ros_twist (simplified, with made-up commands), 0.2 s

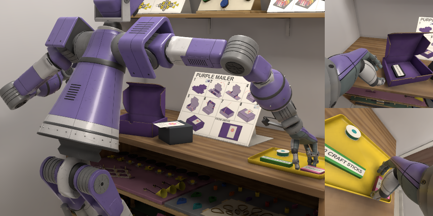R 349 -622 25, -15 -21 -97, 95 -30 -9, 65, tips 15 7 124, 24 86 125, 6 86 125, -10 40 66. L 356 341 132, 15 -56 -82, -96 -27 0, 31, tips 15 -24 125, 24 -70 126, 6 -70 125, -10 -40 66. Base. Camera -1154 -1120 524, 79 58 -19, 59 -81 0

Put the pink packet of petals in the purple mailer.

right_twist: {linear: {x: -0.002, y: -0.048, z: 0.001}, angular: {x: 0.00, y: 0.00, z: 0.00}}
right_gripper: {position: 0.065}
right_thumb: {thumb_x: 0.001, thumb_y: 0.004, thumb_z: 0.005}
right_index: {index_x: 0.000, index_y: 0.000, index_z: 0.000}
right_middle: {middle_x: 0.000, middle_y: 0.000, middle_z: 0.000}
right_ring: {ring_x: 0.000, ring_y: 0.000, ring_z: 0.000}
left_twist: {linear: {x: 0.000, y: 0.000, z: 0.000}, angular: {x: 0.00, y: 0.00, z: 0.00}}
left_gripper: {position: 0.031}
left_thumb: {thumb_x: 0.000, thumb_y: 0.000, thumb_z: 0.000}
left_index: {index_x: 0.000, index_y: 0.000, index_z: 0.000}
left_middle: {middle_x: 0.000, middle_y: 0.000, middle_z: 0.000}
left_ring: {ring_x: 0.000, ring_y: 0.000, ring_z: 0.000}
cmd_vel: {linear: {x: 0.000, y: 0.000}, angular: {z: 0.00}}
